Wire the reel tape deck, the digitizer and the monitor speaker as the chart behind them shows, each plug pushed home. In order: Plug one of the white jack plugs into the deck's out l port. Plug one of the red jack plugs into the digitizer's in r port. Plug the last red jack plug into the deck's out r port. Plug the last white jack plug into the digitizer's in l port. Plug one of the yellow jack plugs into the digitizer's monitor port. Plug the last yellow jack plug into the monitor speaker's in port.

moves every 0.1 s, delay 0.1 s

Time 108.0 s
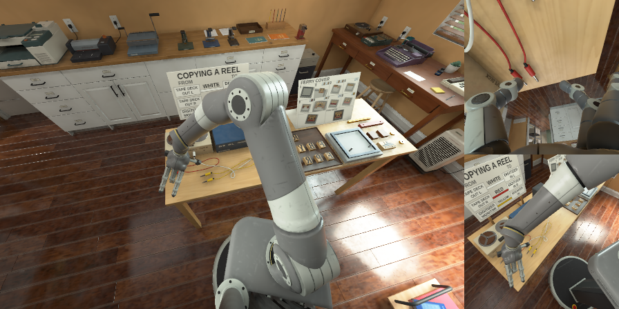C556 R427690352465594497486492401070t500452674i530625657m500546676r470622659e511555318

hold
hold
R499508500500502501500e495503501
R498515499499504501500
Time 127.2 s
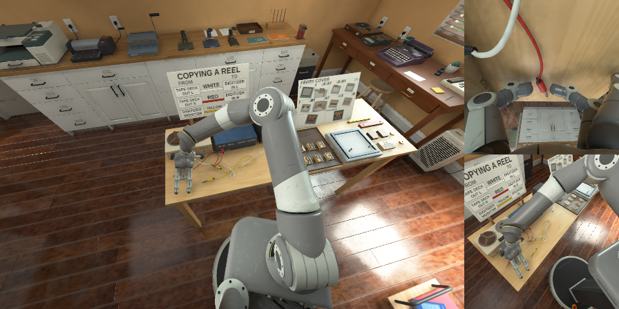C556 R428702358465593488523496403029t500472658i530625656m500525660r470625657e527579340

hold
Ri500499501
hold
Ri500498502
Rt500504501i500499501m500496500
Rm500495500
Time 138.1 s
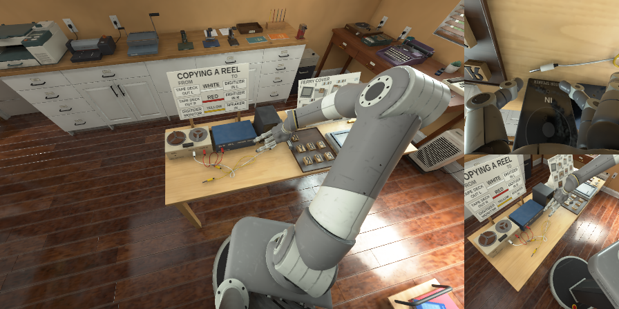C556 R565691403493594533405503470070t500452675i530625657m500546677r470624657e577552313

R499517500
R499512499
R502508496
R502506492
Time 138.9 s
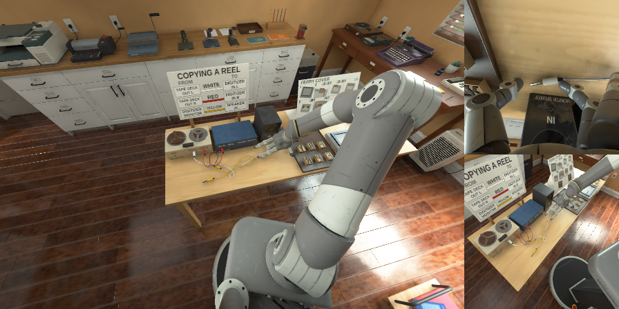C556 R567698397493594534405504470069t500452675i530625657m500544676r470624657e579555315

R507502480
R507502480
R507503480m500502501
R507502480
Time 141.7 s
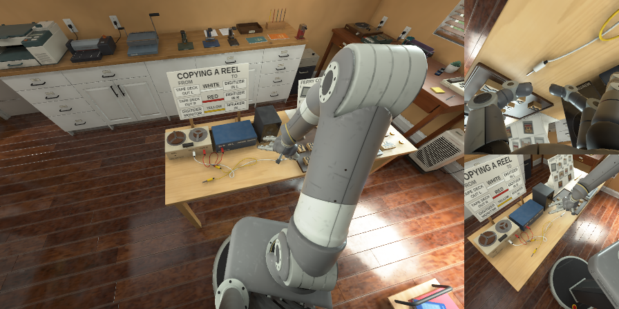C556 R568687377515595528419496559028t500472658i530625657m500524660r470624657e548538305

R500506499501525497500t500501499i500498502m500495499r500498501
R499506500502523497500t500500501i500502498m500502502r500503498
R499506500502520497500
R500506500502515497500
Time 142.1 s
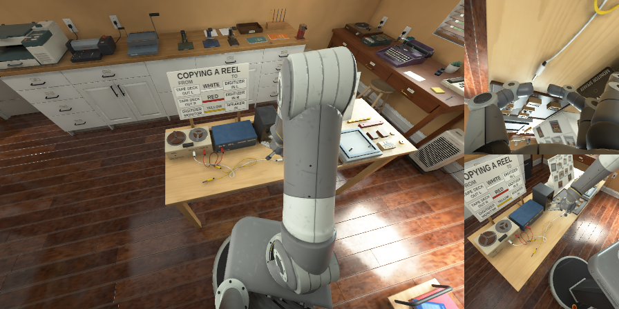C556 R568690376527594522446496584024t500473657i530624658m500521659r470624657e532542310

R500506500502509498500i500505496
R499504500501505499500i500505496
R500502500
hold
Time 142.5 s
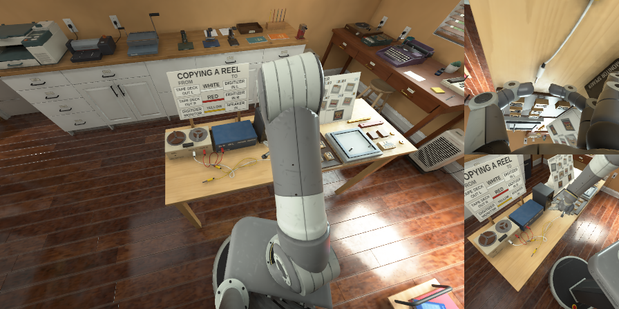C556 R568692376532593520458495590026t500474658i530624658m500523660r470625657e523545313

R500500500
R500500500
R499507500
R499515501499501500500
R499518501
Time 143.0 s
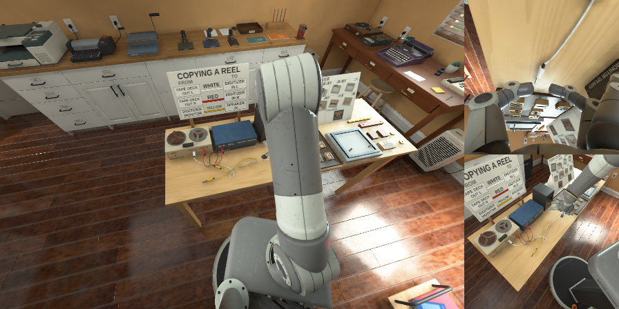C556 R568693376532593520457495590026t500474658i530625657m500523660r470625657e523546314

R499518501
R499514500
R500510500
R500508500
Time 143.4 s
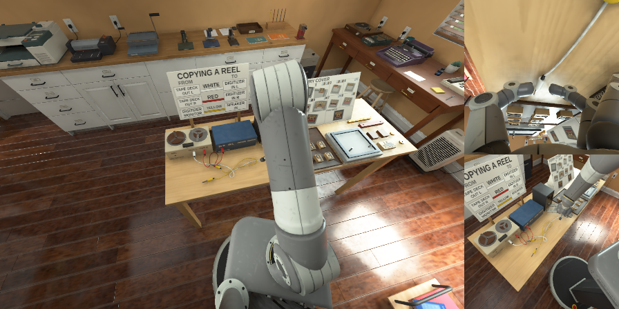C556 R568701377532593519458496591026t500474658i530625657m500523660r470624657e521552319

R500507499
R500505500i500501499
hold
hold
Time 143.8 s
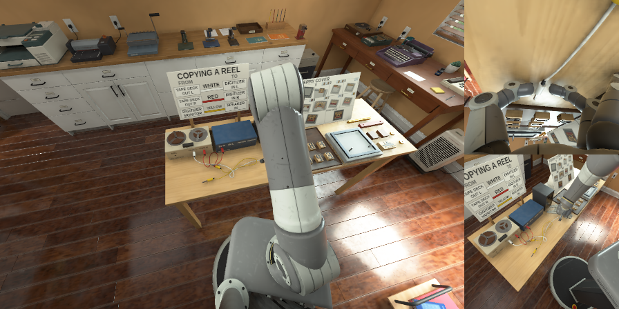C556 R568703377532593519458496591025t500474657i530626656m500523660r470624657e521553321

Rt500501501i500499501m500497500
R500503500500501499500t500504501m500495500
Rm500495500
R499503501500500500500m500495500
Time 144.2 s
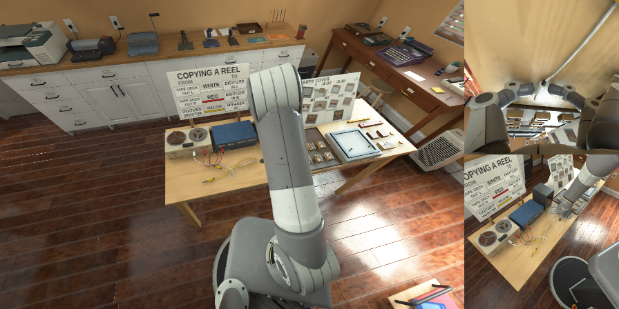C556 R568703377533593518459496591021t500476657i530627655m500520660r470624657e520554321

Rt500503501m500495500
Rm500495500
Rt500503501m500495500
Rt500503501m500495500
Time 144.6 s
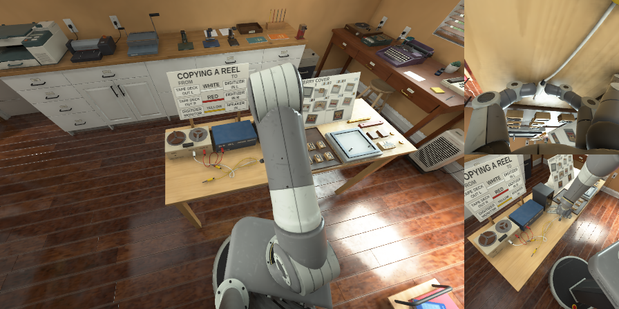C556 R568703377532593518459496591012t500479657i530626655m500515660r470624657e520554321

Rt500504501m500498500
Rt500501500i500498502m500497498
R500503501t500507496i500495504m500486491r500497502
Rt500513492i500492507m500477484r500494505
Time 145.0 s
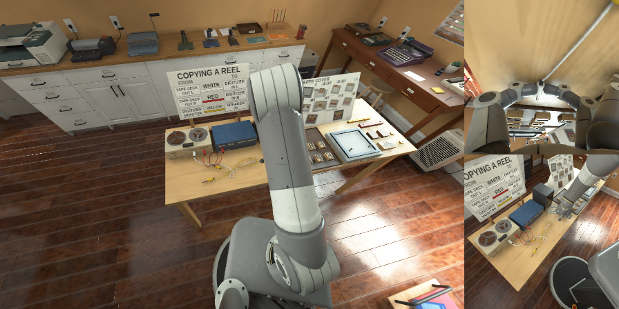C556 R568703377532593518459496591009t500480657i530626656m500513660r470624657e520553321

Rt500516491m500474482r500491508
Rm500475483r500492506
Rt500518490i500493506m500473482r500494504
Ri500493506r500495503
Ri500493506r500494504
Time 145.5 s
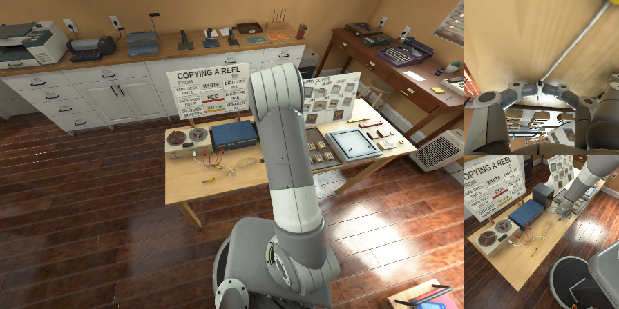C556 R568703377532593519459495591006t500481657i530624658m500511659r470612668e521553321

Ri500503498r500505496
Ri500505495r500514489
Ri500507494r500514489
Rr500513489
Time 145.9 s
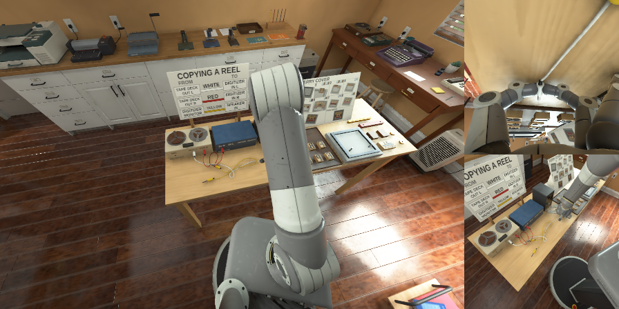C556 R568703377532593519459495591006t500481657i530626655m500511660r470617663e521553321

Ri500500501r500507494
Ri500497503
Ri500497503
hold
hold
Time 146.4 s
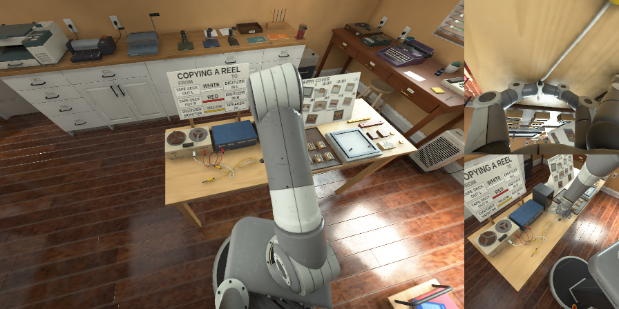C556 R568703377532593519459496591006t500481657i530627655m500511660r470626655e520553321

hold
R496496497500499500500
R490488494499497501500
R479482489498490503500
R468483483496483506500
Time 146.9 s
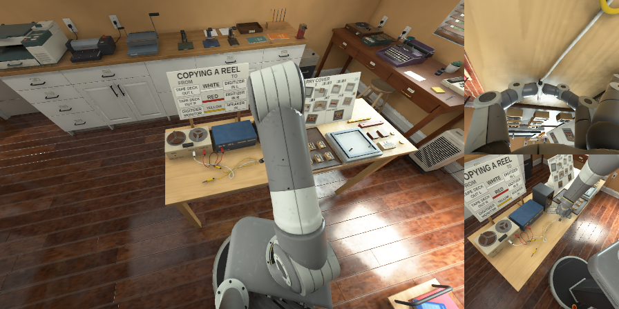C556 R566701375531593519457496590006t500481658i530626656m500511660r470626655e521551318

R463486482496478509500
R462489485496475510500
R465492488498475509500
R467495491499476509500
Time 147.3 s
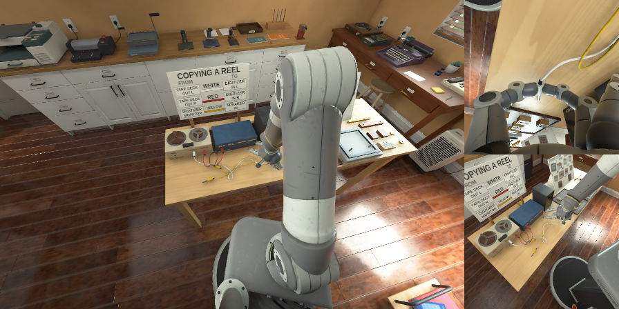C556 R549694368514597521431494572006t500482658i530626656m500511660r470626655e533540308

R466496494500475510500e539496495
R467497497501475510500e538499498
R464498499503474510500e542504502
R464499502505474510500e545509506
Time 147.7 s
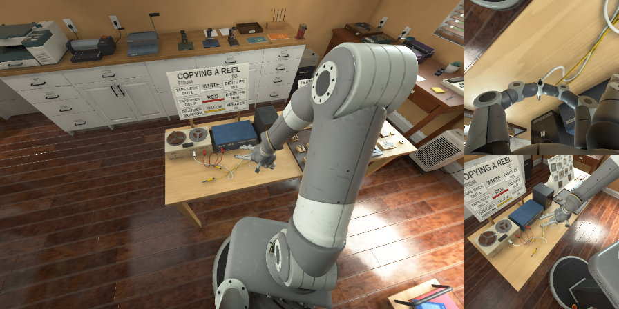C556 R534693366494597523410484541006t500482658i530626656m500511660r470626655e547538305

R463500506506474510500e547516510
R461501510508474510500
R460503515509476510500
R460504519509479509500
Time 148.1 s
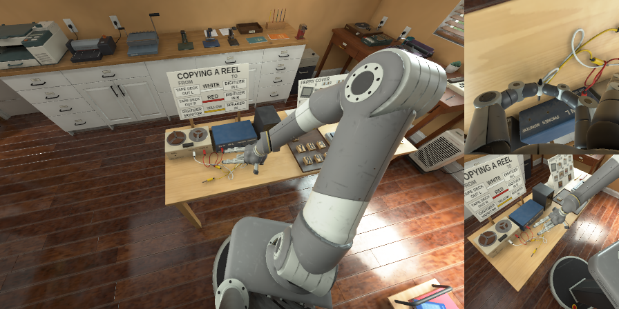C556 R517692368472593525404471501006t500482658i530626656m500511660r470626655e564543309

R467505521507485507500
R478505519504492504500
R488503513
hold
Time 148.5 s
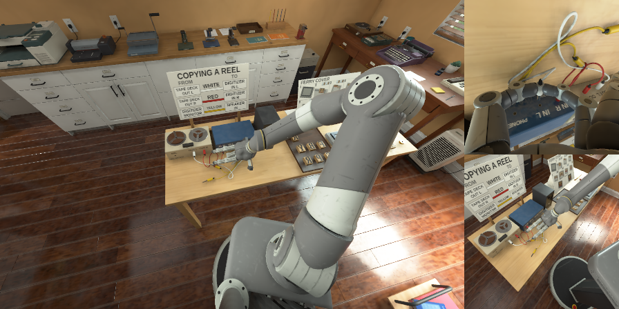C556 R502694376458587525410464476006t500482658i530626656m500511660r470626655e573554318

R500500501501500501500
hold
hold
R499501500
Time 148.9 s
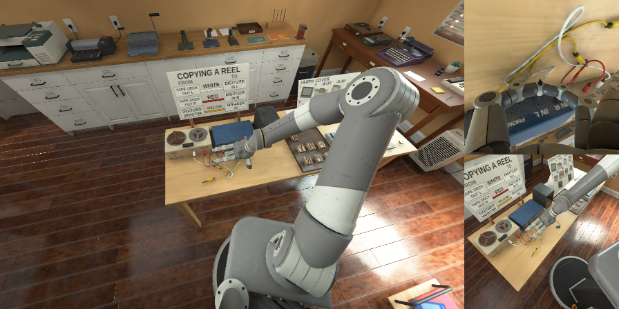C556 R501695378457587526410463475006t500482658i530626656m500511660r470626655e573555319

R498500505498500500500
R498500510
R498500511498499500500
R498500509
